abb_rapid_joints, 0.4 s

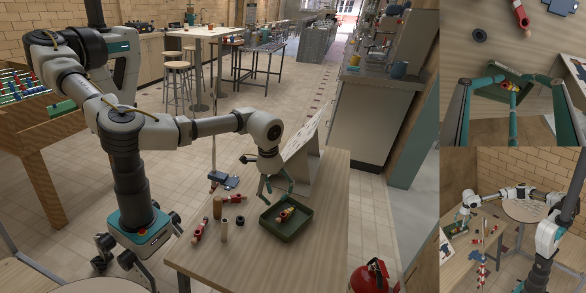R joints 73 11 -85 76 71 -72 -14, 671 99 87, 12 23 -97, 19 95 25, 44, tips 0 -28 199, 24 14 199, -25 14 199. Torso joints 373. Base. Camera 871 -548 661, -48 72 -50, 83 56 2
MoveAbsJ [72.6,11.0,-85.0,75.8,70.8,-71.7,-13.8], vmax, fine, tool0;
g_MoveTo 44.0;
Set_thumb [0.0,-28.5,199.3];
Set_index [24.4,13.8,199.3];
Set_middle [-24.9,14.3,199.1];
Set_torso [372.5];
Set_base [0.0,0.0,0.0];

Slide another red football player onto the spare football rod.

MoveAbsJ [74.7,11.7,-90.1,81.1,72.7,-73.6,-42.9], vmax, fine, tool0;
g_MoveTo 44.4;
Set_thumb [0.0,-28.3,199.3];
Set_index [24.9,13.7,199.2];
Set_middle [-25.0,14.3,199.1];
Set_base [0.1,0.1,0.0];
